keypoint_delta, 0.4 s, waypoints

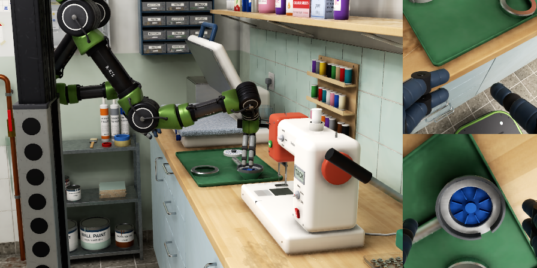R 165 541 1904, 0 100 0, -23 0 -97, 115, tips 0 -67 148, 12 64 149, -12 66 149. L -195 523 2180, 65 71 -28, -40 0 -92, 44, tips 0 31 146, 12 -30 147, -12 -30 147. Base. Camera 621, 0 23 97, 100 1 0

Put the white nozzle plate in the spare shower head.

R500500501501500504499500495t500502497i500500497m500498497 L500500500498500496502500504t500500500i500500500m500500500 B500500500
